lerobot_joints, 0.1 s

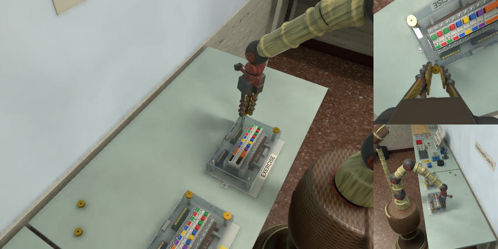R joints 26 1 34 103 0 41 -170, 463 -207 104, 1 0 -100, 59 81 0, 22. Torso joints 244. Base. Camera 394 687 975, 23 -63 -74, -94 -34 0
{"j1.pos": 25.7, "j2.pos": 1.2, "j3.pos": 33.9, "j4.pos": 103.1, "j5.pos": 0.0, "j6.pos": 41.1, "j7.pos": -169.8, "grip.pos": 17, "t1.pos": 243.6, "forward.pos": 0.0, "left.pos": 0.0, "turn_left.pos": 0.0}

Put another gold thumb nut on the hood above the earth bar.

{"j1.pos": 25.6, "j2.pos": 1.6, "j3.pos": 34.2, "j4.pos": 103.0, "j5.pos": -0.1, "j6.pos": 40.6, "j7.pos": -169.7, "grip.pos": 10, "t1.pos": 243.6, "forward.pos": 0.0, "left.pos": 0.0, "turn_left.pos": 0.0}
